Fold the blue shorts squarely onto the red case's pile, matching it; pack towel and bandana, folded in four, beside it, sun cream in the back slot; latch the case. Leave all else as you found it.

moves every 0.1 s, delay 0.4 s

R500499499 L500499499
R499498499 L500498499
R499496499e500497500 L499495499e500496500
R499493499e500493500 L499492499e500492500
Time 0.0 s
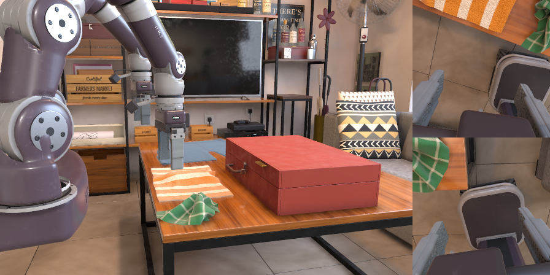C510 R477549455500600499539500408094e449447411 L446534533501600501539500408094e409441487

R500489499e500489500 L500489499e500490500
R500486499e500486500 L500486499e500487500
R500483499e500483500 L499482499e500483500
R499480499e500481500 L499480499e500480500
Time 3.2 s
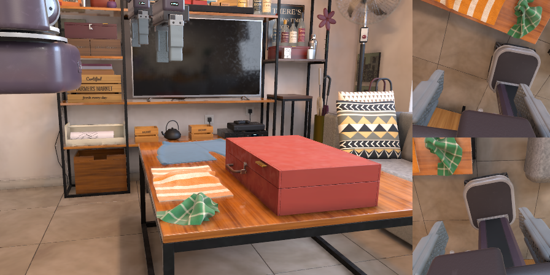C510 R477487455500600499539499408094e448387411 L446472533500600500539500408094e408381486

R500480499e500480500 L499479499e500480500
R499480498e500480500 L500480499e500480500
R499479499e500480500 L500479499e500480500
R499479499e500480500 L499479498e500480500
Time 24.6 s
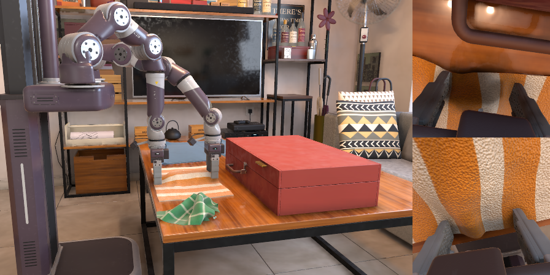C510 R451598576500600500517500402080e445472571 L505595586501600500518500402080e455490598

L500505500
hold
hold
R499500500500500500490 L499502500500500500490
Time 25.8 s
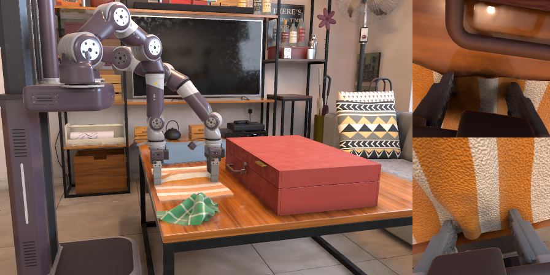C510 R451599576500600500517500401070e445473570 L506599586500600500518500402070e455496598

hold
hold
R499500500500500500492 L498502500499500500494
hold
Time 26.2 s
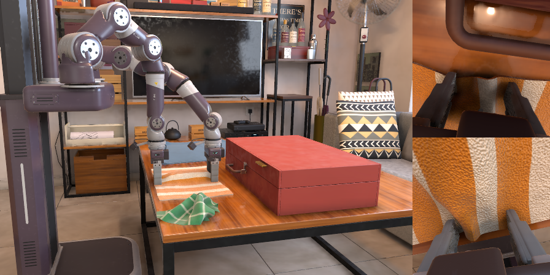C510 R451599576500600500517500401064e445473570 L506599586501600501518501402062e455495598

L498502500500500500497
L498502500500500500490
hold
R499500500500500500490
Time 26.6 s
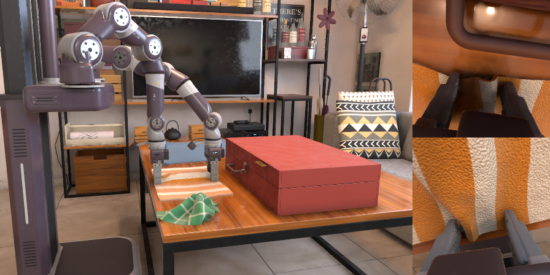C510 R451599576500600500517500401056e445473570 L506599586501600500518500402056e455495598

R499500500500500500490 L499501500
hold
hold
R500500499500500500491 L498501500500500500490
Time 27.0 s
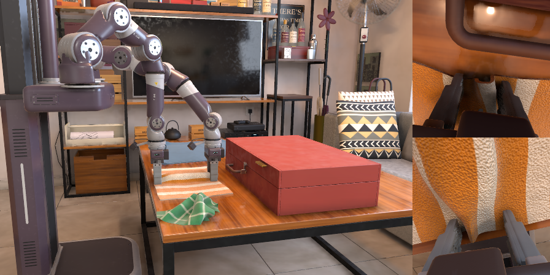C510 R451599576500600500517500401047e445473571 L506599586501600500518500402046e455495598

L498501500500500500490
R499500500500500500503
L499501500500500500503
hold
hold
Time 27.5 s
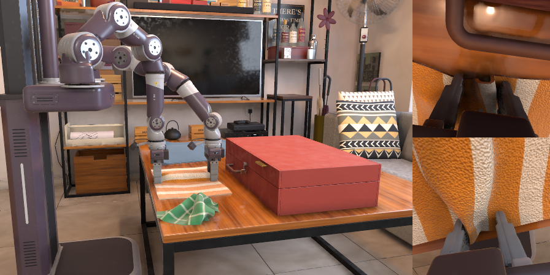C510 R451599576500600500517500401037e445473570 L506599586501600500518500402042e455495598

R500500500500500500490 L499501500500500500490
R500500500500500500490 L499501500500500500490
R499501500500500500490 L498501500500500500490
hold
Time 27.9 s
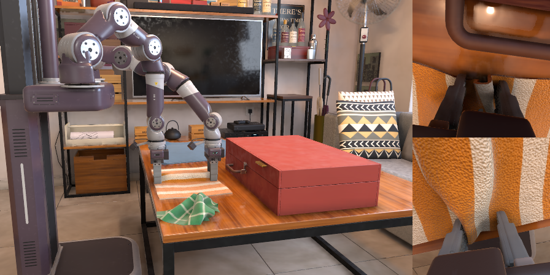C510 R451599576500600500517500401040e445473571 L506599586501600500518500402040e455495598

R499500499500500500503 L499501500500500500509
hold
hold
L498501500
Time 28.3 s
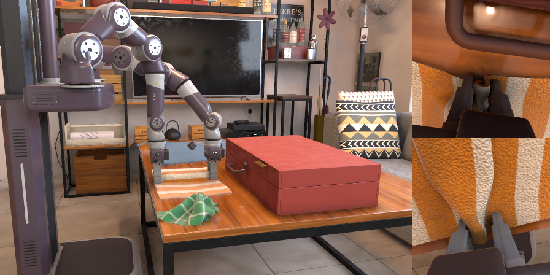C510 R451599577500600500517500401029e445473571 L506599586501600500518500402022e455495598

R499500500500500500490 L498501500500500500490
R499500500500500500490 L498501500500500500490
hold
hold
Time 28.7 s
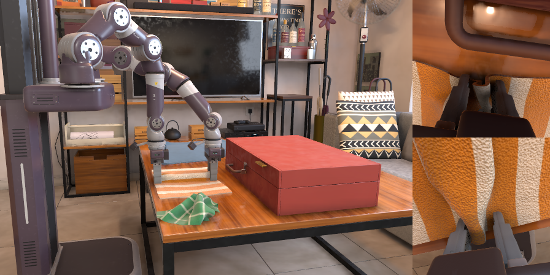C510 R451599576500600500517500401032e445473570 L506599586501600500518500402031e455495598

R499501500500500500492 L499501500501500500492
hold
L499501500500500500500
R499500499500500501494 L499501501500500500494
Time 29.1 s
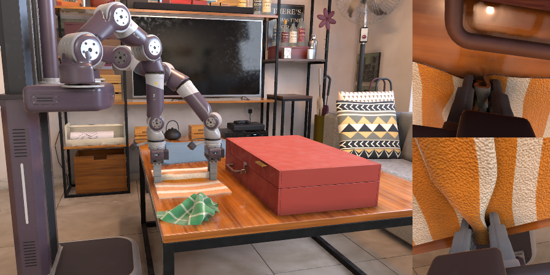C510 R451599576501600500517500401022e445473570 L506599586501600500518500402022e455495598

hold
R499501500
L499501500
R499500500500500500497 L499501500500500500497
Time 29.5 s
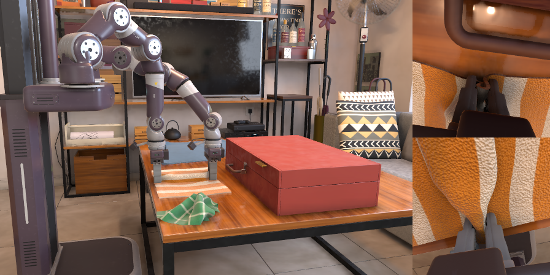C510 R451599577501600500517500401011e444473571 L506599586501600501518500402012e455495598

R499501500500500500490 L499501500500500500494
L499501500500500499494
L499501501500500499495
L499502501500500500495
L499502500500500500495
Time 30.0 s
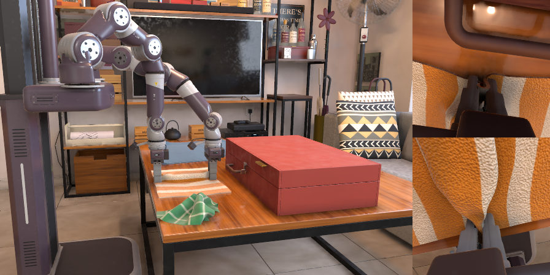C510 R451599577500600500517500401008e445473570 L506599586500600501518501402009e455495598

hold
hold
hold
hold
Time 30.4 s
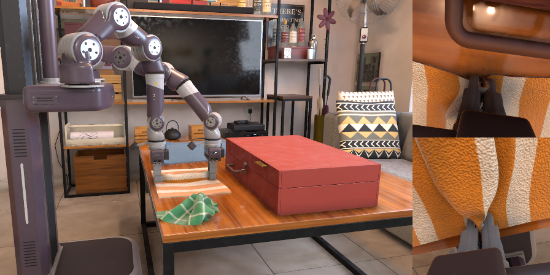C510 R451599577500600500517500401008e445473570 L506598586501600501518500402008e455495598

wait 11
R499498500 L499499501
R500495500e497497494 L499496501
R501493500e495496493 L499495500
R501493500e496495494 L500493500
R501493501e496495496 L500493500
R501493501 L500493500
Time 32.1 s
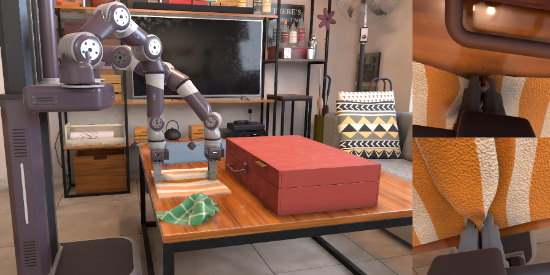C510 R451599577500600500517500401008e445472570 L506598586501600501518500402007e455495598

R501493501 L500493500
R501493500e497495495 L500493500
R501493500 L499493500
R501493501 L499493500
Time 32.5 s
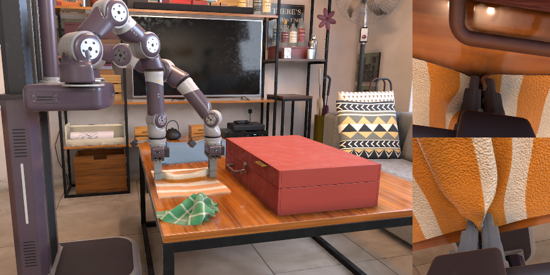C510 R452596576500600500517500401008e443470568 L506596586501600501518500402007e455492598

hold
R500498500
hold
hold
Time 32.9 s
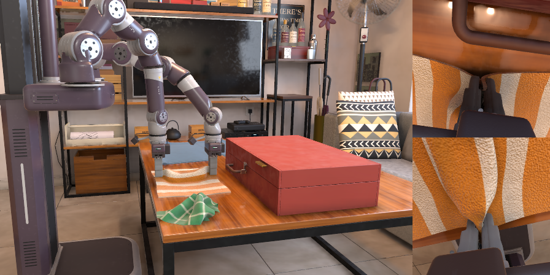C510 R453593577500600500517500401008e442468566 L506593586501600501518500402007e455489597

R498494500 L499494500
R498489499 L500488500
R497487499 L500485500
R497487499 L500486501
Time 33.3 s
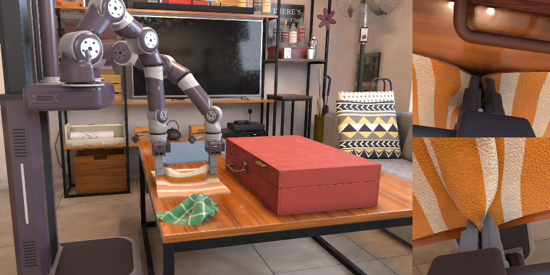C510 R453592577500600500517500401008e442467566 L506592586501600501518500402007e456488597

R498487500 L501486501
R498487500 L500487500
R498487500 L500487500
R498486500 L500485500
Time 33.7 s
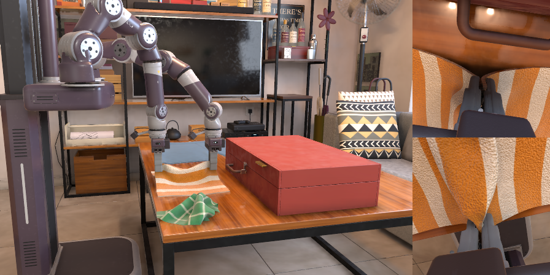C510 R452588577500600500517500401008e441463565 L506588586501600501518500402007e456484597

R498482500500499500500 L500481500
R499477500 L500477500500499499500
R499475499500499500500 L499475501500499498500
R499476499 L499475501501499498500
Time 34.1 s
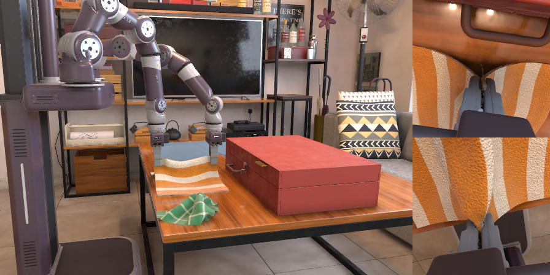C510 R452582576500600500517500401008e440458564 L507582587501600501518500402007e456479598

R499476499499499500500 L500475501501499498500
R500475500 L500475501
R500475500500499501500 L499475501500499499500
R499476500500499501500 L499475501501498498500
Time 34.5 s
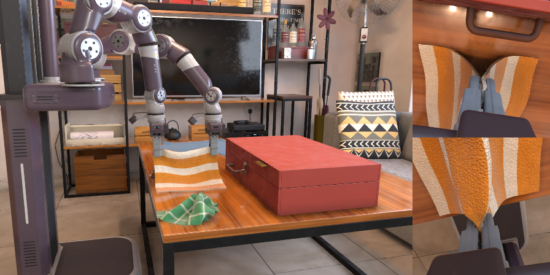C510 R451572576501600501519501402008e437449562 L507573587503600501519500402007e455469598

R499476500500499500500 L499475500
R499476499 L499475500500499499500
R499476499499499500500 L500475501500499498500
R500475500499498500500 L500475501501499498500
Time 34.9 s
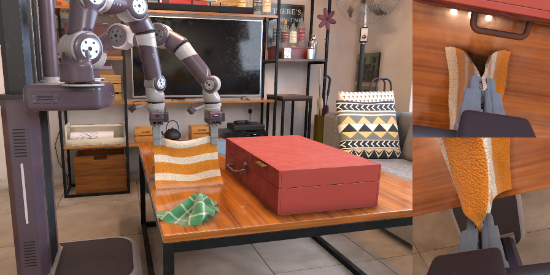C510 R451561576500600501520501402008e434440559 L507562587506600501521500402007e454459598

R500475500 L499475501501499498500
R499477500 L499477501
R499486499 L499486501
L500495500
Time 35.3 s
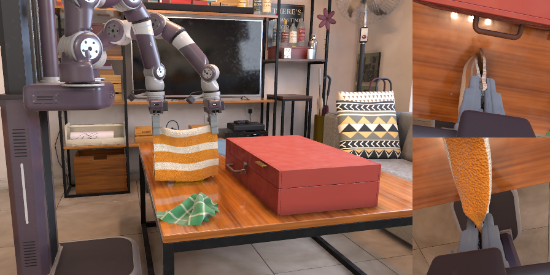C510 R451551576500600500521500402008e430432554 L507551588509600502522500403007e451450598

L500499500
hold
L499499500500499499500
hold
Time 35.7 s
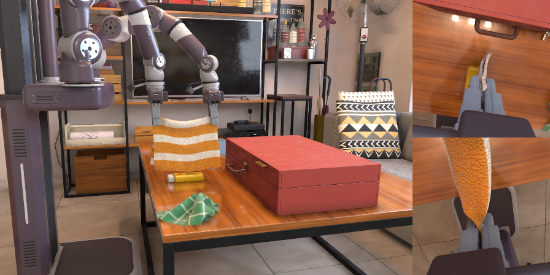C510 R451543575500600500522500403008e427426551 L507543588511599503523500403007e448443599

hold
hold
hold
hold
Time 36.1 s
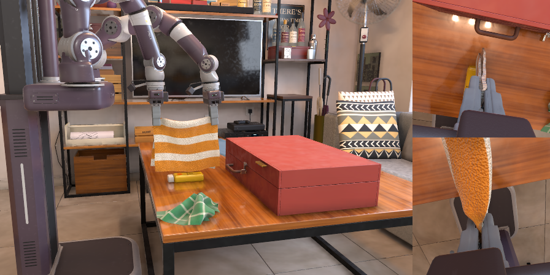C510 R451543575500600500522500402008e427426551 L507544588511599503524500403007e448443599

hold
hold
hold
hold
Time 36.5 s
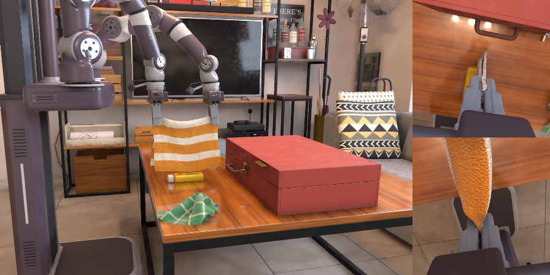C510 R451543575500600500522500402008e427426551 L507544588511599503524500403007e448443599

hold
hold
hold
hold
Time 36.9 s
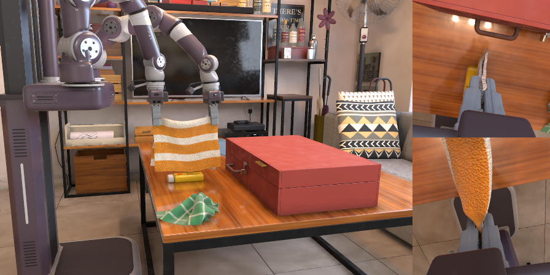C510 R451543575500600500522500402008e427426551 L507544588511599503524500403007e448443599

hold
hold
hold
hold
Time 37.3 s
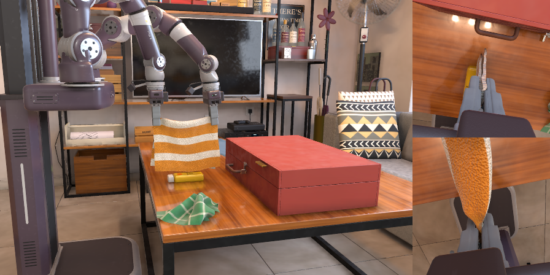C510 R451543575500600500522500402008e427426551 L507544588511599503524500403007e448443599

hold
R494499519 L495499518
R489499537 L490499537
R487500545 L488499544
R487500545 L488499544
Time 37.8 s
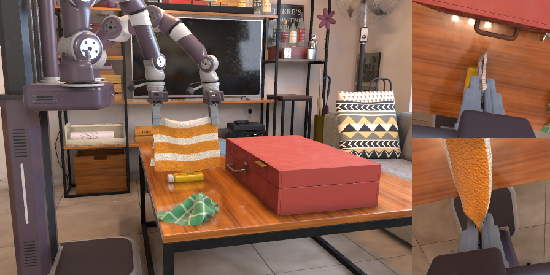C510 R451543575500600500522500402008e427426551 L507544588511599503524500403007e448443599

R487499544 L489499543501500499500
R487499543502499501500 L489499543
R487500543 L488500543
R488500544 L489500543
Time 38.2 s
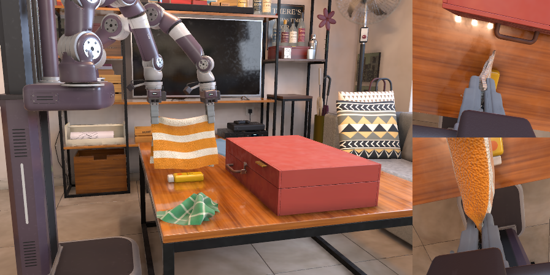C510 R448544591501600499522499402008e426428558 L503544603512599502524500403007e447440606

R488500544 L489499542
R488500542 L489499541
R489502537 L490502536
R491504532 L492505530
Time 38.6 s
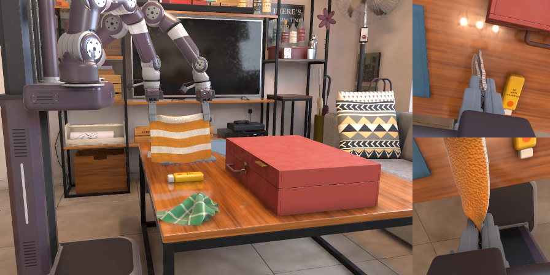C510 R443544609500600499523499403008e423433568 L499544622512599503523500403007e445436617

R492505529 L493505528
R492505528 L492505527
R492505528 L492505527500500499500
R493507526 L493506525501500499500
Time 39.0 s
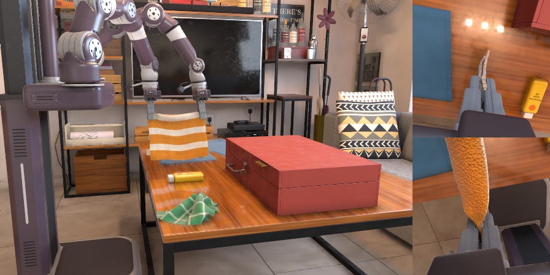C510 R439545627500600499523499403008e421439578 L495545639512599503523500403007e443436627

R496513515504500500500 L496512514504500500500
R499518502507500501500 L499518501506500501500
R502517489508500502500 L502517489507500501500
R504514482507500502500e506499486 L504514482508500500500e505505492
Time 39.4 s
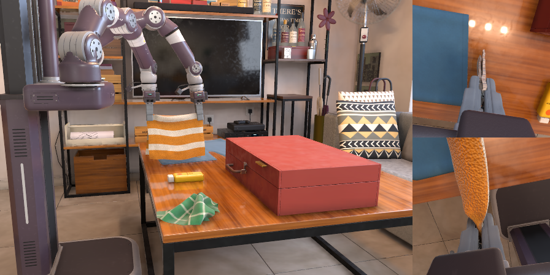C510 R436548639500600499523499403008e420447586 L492548652513599503523500403007e442438635

R505512480507500501500 L505512480508500500500
R504513480506500501500 L505513480507500501500
R504515480505501502500 L504515481506500500500
R504517482504500501500 L503516482505500500500
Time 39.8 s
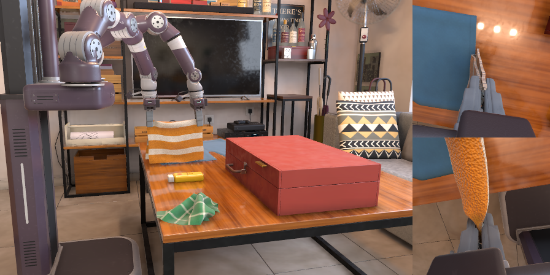C510 R436555639498600508523508403007e421451587 L492555652512599511523508403007e444442635

R505517483504500500500 L504517483504500500500
R504517483504500501500 L504517483504500500500
R504517482504500501500 L504517483504500500500
R504517482504500501500 L503517483504500500500
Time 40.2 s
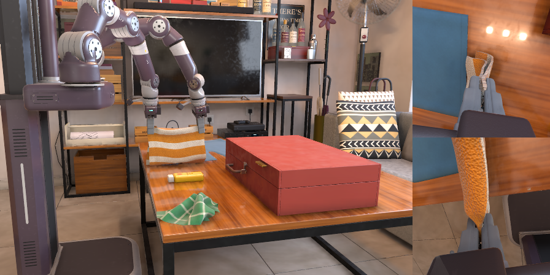C510 R438562631496599517522517404007e423451581 L494562643511597520523517404007e449448626

R504516483504500501500 L503516483504501500500
R503516483503500500500 L504516484504501500500
R503517483503500500500 L504517483504500500500
R504517483504500501500 L503517483503500500500
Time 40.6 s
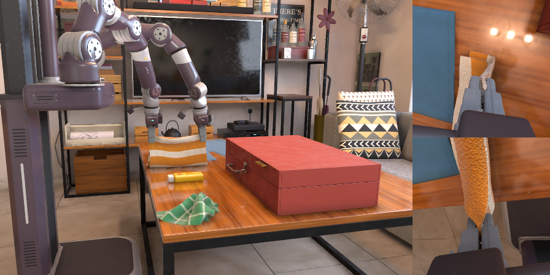C510 R440570624495597522522523405007e426455577 L496570636510596526523523406007e451456620

R503516483504500501500 L503516484503500500500
R503515484503501500500e502516485 L503515484503500500500e502512492
R503515484503501500500 L504515484503501500500
R504516484503500501500 L504516484504501500500
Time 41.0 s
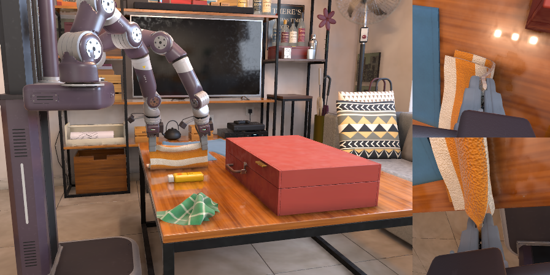C510 R441578616494596527522528406007e427462571 L498578629510594531523529407007e453465613

R504516484503500501500 L504515484
R504516484503500500500 L504515484503500499500
R503516484503500500500 L503515485503500500500
R503515484503500500500 L503515485503500500500
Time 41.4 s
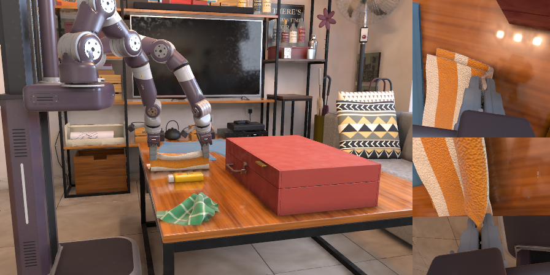C510 R443585609493595532521532408007e427469563 L500585622509593535522533408007e455473607

R502510487502500500500 L503511488e492522492
R501506491 L502506491e493516495
R501504493 L501503492501501500500
R501504492501500500500 L501504493
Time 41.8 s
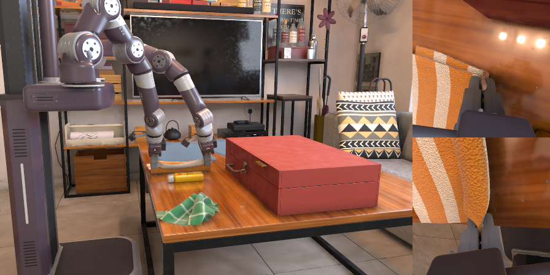C510 R444592602492593536521537409007e431475560 L501592615509591540522537410007e455484601

R501504492 L502504493501500500500
R501504493501500500500 L501504493
R501502496 L500502496
hold
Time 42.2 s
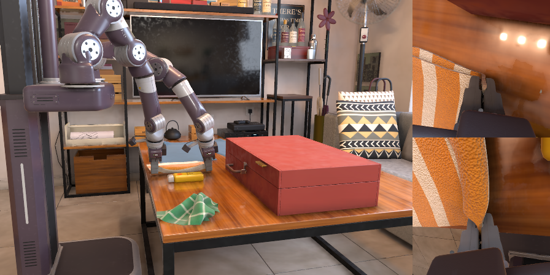C510 R445596598492592537521538410007e433478558 L502596611509591541522539410007e453491598

hold
hold
R499499500500500500510 L499499500500500500510
R499498500500500500523e504497504 L500498500500500500523
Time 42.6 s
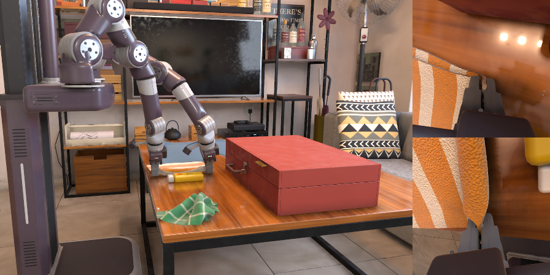C510 R446597596492592538521539410007e434479557 L503597609509590542522539411007e452494596

R500497500 L500497500
R500496499 L500496499
R500490495 L499489495
R501483492 L499482491
R501480491 L500479490
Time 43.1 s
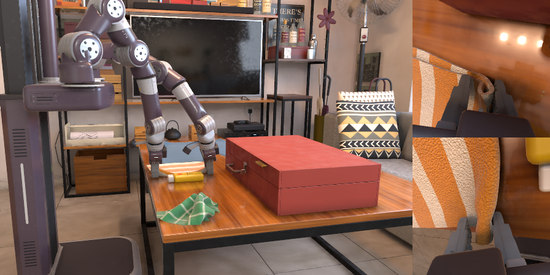C510 R446597596492592538521539410030e435478558 L503597609509590542522539411030e452494596

R501480490500500500504 L500480491500500500504
R502480491 L500480490
R503480490499500500509 L500480490499500500510
R504483480494500499500 L497482495495499500500
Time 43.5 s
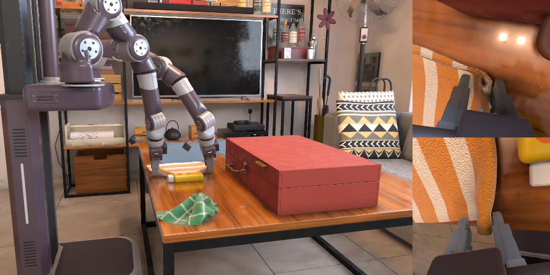C510 R446591594492592538521539410030e435474556 L503591606509590542522539411030e452490595

R506485471489499498506 L495484500490499500517
R508486467487500497500 L495485502487499500500
R508486466487500497507 L494486502486499500509
R508486466487500497500 L494486501486500500500
